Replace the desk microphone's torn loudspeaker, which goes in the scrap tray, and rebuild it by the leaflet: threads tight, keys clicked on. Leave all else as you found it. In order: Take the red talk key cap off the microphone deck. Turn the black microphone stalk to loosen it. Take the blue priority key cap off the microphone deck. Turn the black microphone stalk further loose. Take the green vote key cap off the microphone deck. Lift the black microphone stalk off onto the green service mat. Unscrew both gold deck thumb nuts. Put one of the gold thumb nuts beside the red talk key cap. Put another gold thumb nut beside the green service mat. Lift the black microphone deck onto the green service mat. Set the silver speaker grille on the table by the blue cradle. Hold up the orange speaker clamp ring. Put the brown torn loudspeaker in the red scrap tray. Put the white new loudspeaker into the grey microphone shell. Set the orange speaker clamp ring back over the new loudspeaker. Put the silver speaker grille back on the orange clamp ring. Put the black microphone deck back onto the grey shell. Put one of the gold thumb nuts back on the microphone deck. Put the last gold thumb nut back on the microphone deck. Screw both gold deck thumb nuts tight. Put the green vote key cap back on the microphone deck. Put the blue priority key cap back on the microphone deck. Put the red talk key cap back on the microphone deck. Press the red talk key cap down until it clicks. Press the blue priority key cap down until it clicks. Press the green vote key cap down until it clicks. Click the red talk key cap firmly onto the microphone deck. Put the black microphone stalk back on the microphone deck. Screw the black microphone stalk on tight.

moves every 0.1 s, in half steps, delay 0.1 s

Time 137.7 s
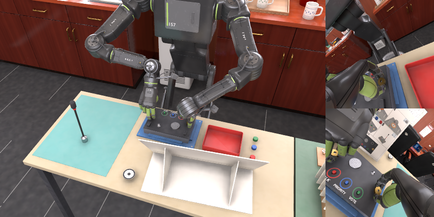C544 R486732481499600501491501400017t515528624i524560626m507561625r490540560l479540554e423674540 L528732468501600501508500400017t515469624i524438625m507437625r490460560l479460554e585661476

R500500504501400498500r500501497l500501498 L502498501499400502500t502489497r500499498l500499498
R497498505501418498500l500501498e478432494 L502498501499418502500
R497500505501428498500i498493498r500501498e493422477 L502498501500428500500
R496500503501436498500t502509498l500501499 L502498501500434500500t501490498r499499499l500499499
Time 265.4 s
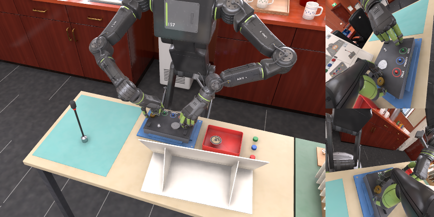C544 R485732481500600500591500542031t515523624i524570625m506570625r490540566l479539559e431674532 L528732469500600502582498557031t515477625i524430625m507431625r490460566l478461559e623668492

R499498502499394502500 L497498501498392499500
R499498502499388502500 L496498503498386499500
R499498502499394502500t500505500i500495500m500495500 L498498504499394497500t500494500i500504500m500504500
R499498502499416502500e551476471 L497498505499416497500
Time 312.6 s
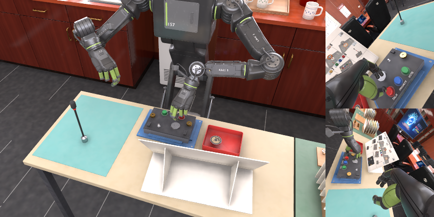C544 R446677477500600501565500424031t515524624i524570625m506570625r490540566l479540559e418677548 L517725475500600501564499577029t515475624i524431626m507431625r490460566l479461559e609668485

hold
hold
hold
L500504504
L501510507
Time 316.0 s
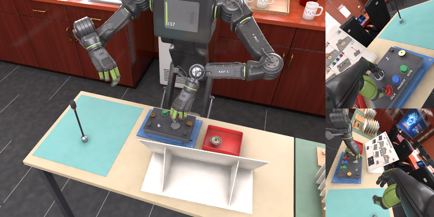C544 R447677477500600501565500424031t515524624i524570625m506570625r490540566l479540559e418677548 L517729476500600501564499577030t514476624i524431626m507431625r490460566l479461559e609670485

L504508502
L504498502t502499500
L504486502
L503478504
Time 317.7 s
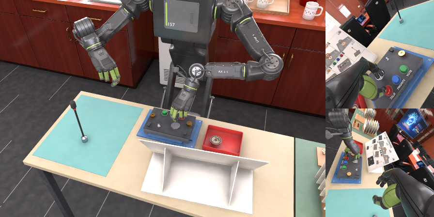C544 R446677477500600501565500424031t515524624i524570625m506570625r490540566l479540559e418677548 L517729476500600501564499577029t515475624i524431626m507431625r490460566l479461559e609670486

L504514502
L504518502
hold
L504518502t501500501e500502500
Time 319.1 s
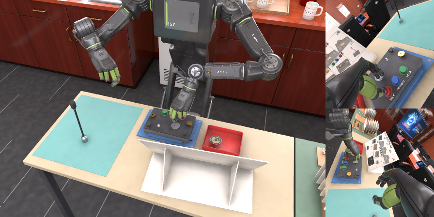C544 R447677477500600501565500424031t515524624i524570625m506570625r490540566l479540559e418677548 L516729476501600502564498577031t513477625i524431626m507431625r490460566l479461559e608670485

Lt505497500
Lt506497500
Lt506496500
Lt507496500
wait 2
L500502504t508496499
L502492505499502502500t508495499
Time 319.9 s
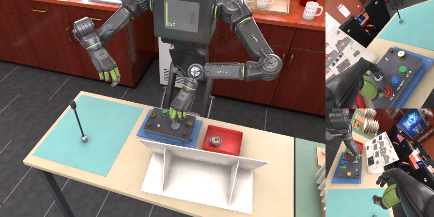C544 R447677477500600501565500424031t515524624i524570625m506570625r490540566l479540559e418677548 L516729476501600502564498577031t513477625i524431626m507431625r490460566l479461559e607670485

L506486507499512502500
L513482510499524502500t498501500
L518488518499540502500t495503501
L521498521500550500500
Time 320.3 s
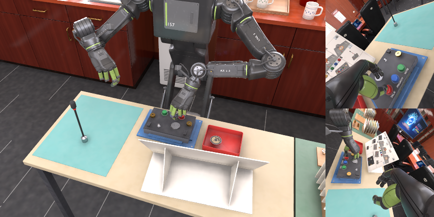C544 R446677477500600501565500424031t515524624i524570625m506570625r490540566l479540559e418677548 L517726478500600501573499568027t519473624i524431626m507431625r490460566l479461559e611668485

L516506517500544500500
L512514512500530500500
L506518505499516502500
L503520504e500500500
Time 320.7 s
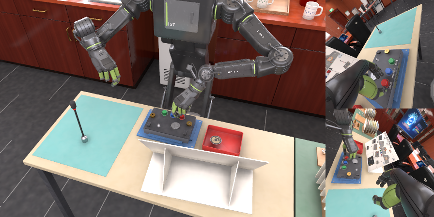C544 R447677477500600501565500424031t515524624i524570625m506570625r490540566l479540559e418677548 L520729481500600501590499544030t516476625i524431626m507431625r490460566l479461559e617663487

L501514503e495500497
L501508503500500500500t499493500i500506500m500504501e494504499
L501504503
L499502502i500506499m500505500
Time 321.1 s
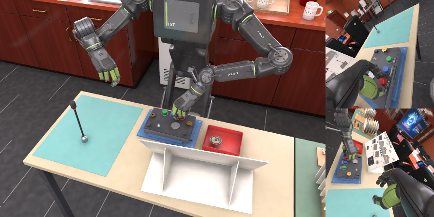C544 R446677477500600501565500424031t515524624i524570625m506570625r490540566l479540559e418677548 L521732481500600501590500543028t515475625i524432626m507432625r490460566l479461559e617664487

Lt500494500i500506500m500506500
Lt500499500i500505500m500506500
Li499500500m500506500
Lt501494498i499502499m499502499r500500499
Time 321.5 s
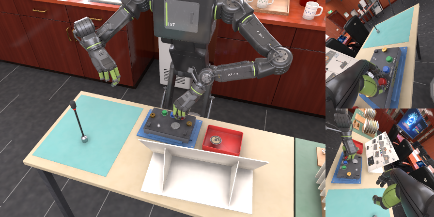C544 R447677477500600501565500424031t515524624i524570625m506570625r490540566l479540559e418677548 L520732481500600501590500543016t515470625i524439626m507438626r490460566l479461559e617664487

Lt501489497i499504499m499503498r500500498l500499498
Lt501490497i500504499m499502498r500500497l501500497
L501494503t501491498r500500497
L502492501t501492498r500500497l500500498
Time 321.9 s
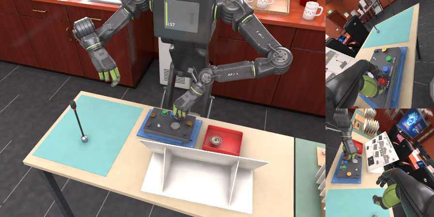C544 R447677477500600501565500424031t515524624i524570625m506570625r490540566l479540559e418677548 L521732481500600501590500543015t515469625i524438626m506438626r490460564l479461557e617664487

L500488500r500500497l500500498
L499482502t501492498i499505498m500504498r500500497l500500498
L499478502t501491498i499506498r500500497l501499498
L499484502t500490497m500504498l501499498
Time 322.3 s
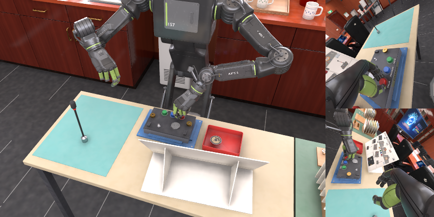C544 R447677477500600501565500424031t515524624i524570625m506570625r490540566l479540559e418677548 L520730481500600501590500543012t515467624i524440625m506440625r490460560l479461555e617663487

L501496503t500495499i500501500r500499498l500499498
Lt500497499i500501500m500501500
Lt500503502i500501501m501501501r500500507l500501506
Lt500502502m501502502l500501507
Lt500501502i500502501m500502501
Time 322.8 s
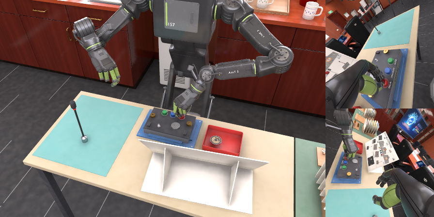C544 R446677477500600501565500424031t515524624i524570625m506570625r490540566l479540559e418677548 L520729481500600501590500543001t515459622i523444624m506442624r490460560l479460554e618662487

Lt500497501i500504501m500504501
Lt500496500i500504500m500505500
Li500505500m500505500
Lt500496499i500502499m500501499
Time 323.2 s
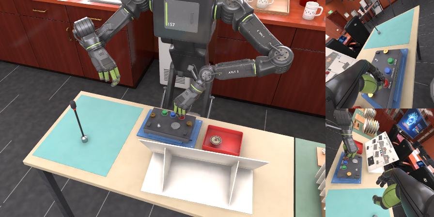C544 R446677477500600501565500424031t515524624i524570625m506570625r490540566l479540559e418677548 L520729481500600501590500543000t515460625i524446626m506445625r490460566l479461560e618662487

Lt501492497i499503498m500501498r500500497l500500498
L502496501i499503498l501500497
L502494501i500498500l501500498
L499494502t501498499i500497500m500498500
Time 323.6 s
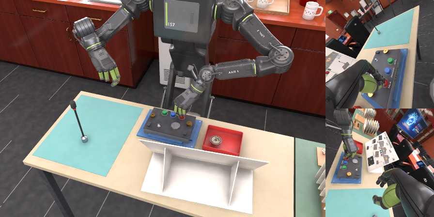C544 R447677477500600501565500424031t515524624i524570625m506570625r490540566l479540559e418677548 L521729481500600501590500543000t514458624i523451625m507448624r490460564l479461558e618662487

Lt501508500i501490501m500491501r500500502l500500501
Lt501516500i501483500m500485501l500500502
Lt500516501i501483500m500486501
Li500488499r500500502
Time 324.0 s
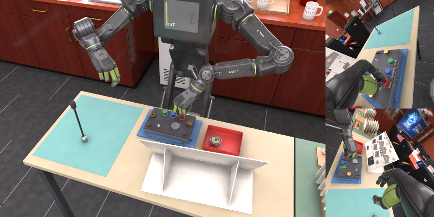C544 R446677477500600501565500424031t515524624i524570625m506570625r490540566l479540559e418677548 L520728481500600501590500543001t515461624i523446626m507442625r491460564l479461558e618662487

Lt500505500l500500501
hold
hold
hold
hold
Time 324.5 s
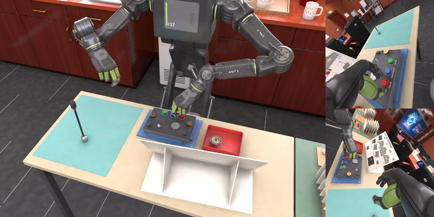C544 R447677477500600501565500424031t515524624i524570625m506570625r490540566l479540559e418677548 L520728481500600501590500543029t515475624i523431625m507431625r491460566l479461560e618662487

hold
L502502501
L502508501
L501514503
L499516502t500495500i500505500m500505500
L499514502
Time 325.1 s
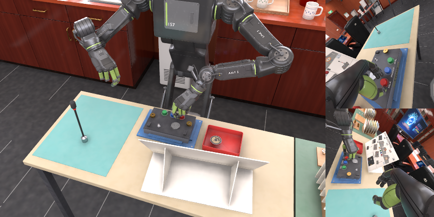C544 R447677477500600501565500424031t515524624i524570625m506570625r490540566l479540559e418677548 L520730481500600501590500543029t515475624i523431625m507431625r491460566l479461560e617663487

L501510503i500505500m500505500
L501504503t500496500i500505500m500505500
Lt500499500i500505500m500505500
Lt500501500i500505500m500505500
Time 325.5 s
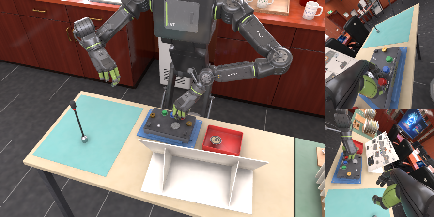C544 R447677477500600501565500424031t515524624i524570625m506570625r490540566l479540559e418677548 L520732481500600501590500543019t515471624i524437625m507437625r491460566l479461560e617664487

Lt500497499i500501499m500502499
Lt501490498i499503499m499504498r500500498l500500498
Lt502483495i499505498m499506497r500500497
L502498501t502482495i499507498m499507497l501500497
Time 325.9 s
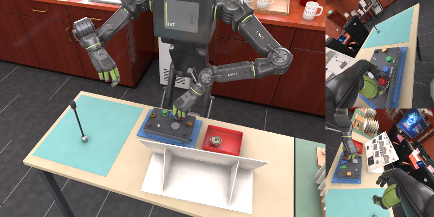C544 R446677477500600501565500424031t515524624i524570625m506570625r490540566l479540559e418677548 L520732481500600501590500543016t515471624i524439625m507439625r491460566l479461559e617664487

L502496501i499509497m500508496r500500497
L500494500r500500497l501499497
L499492502t501484495
L499490502r499500497l500500498
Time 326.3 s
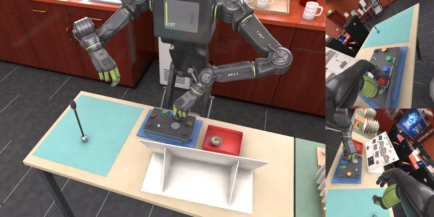C544 R446677477500600501565500424031t515524624i524570625m506570625r490540566l479540559e418677548 L521732481500600501590500543014t515468624i524439625m506440625r491460562l479461556e617664487

Lr499500497l500500498
L501492503
Lm499507497r500499497l500500498
hold
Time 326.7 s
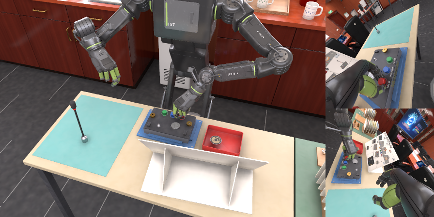C544 R447677477500600501565500424031t515524624i524570625m506570625r490540566l479540559e418677548 L520731481500600501590500543013t515468624i524439625m506440625r490460559l479460553e617664487

Ll500499498
hold
Lt502484495r500498499
hold
